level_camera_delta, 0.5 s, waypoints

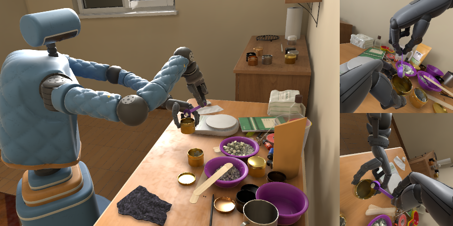R 86 477 1062, 33 90 -27, 13 25 96, 0, tips 17 40 123, 24 53 124, 6 53 124, -14 42 56. L 24 562 1059, 16 55 -82, -98 0 -20, 52, tips 17 -10 124, 27 -80 124, 6 -78 124, -14 -43 57. Camera 667, -4 43 90, 100 9 0

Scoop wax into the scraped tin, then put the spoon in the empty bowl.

R493509471563499488500t503517493i499489496m500494497r500500500 L500500500500500500485t501486499i500508500m499505499r500500500
